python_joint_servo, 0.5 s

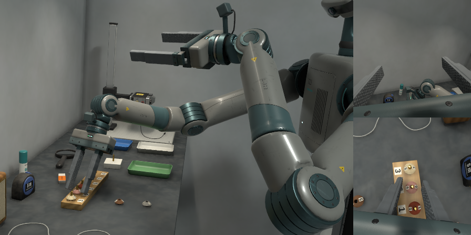R joints 62 4 -43 56 -124 78 -31, 810 38 39, 22 46 -86, 90 -43 0, 42. L joints 61 46 -28 136 47 -64 -122, 626 149 469, 82 -56 -7, -52 -79 32, 128. Torso joints 671. Camera 633 1134 523, -8 -97 -22, -99 6 9
right.servo_j([1.078, 0.063, -0.748, 0.976, -2.173, 1.369, -0.538])
right.gripper.move(0.042)
left.servo_j([1.060, 0.800, -0.493, 2.373, 0.819, -1.125, -2.127])
left.gripper.move(0.128)
torso.move(0.671)

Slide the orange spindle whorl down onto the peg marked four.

right.servo_j([1.083, 0.149, -0.699, 1.120, -2.142, 1.483, -0.506])
left.servo_j([1.063, 0.797, -0.495, 2.373, 0.818, -1.128, -2.127])
